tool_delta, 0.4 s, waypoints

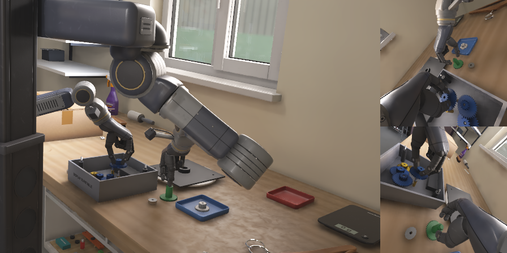R -27 460 1209, 0 100 0, -29 0 96, 32, tips 14 23 124, 24 70 126, 7 70 125, -10 40 65, -21 39 59. L -189 425 1252, 0 100 1, -97 0 -26, 11, tips 15 -33 124, 24 -58 125, 6 -59 125, -10 -40 61, -21 -40 55. Base. Camera 523, 2 23 97, 100 -9 0

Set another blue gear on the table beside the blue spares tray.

R578527467500499507501t500500500i500500500m500500500r500501500l500500500 L428536466500500500489t502485495i498509497m500508497r500500497l500500498 B500500500
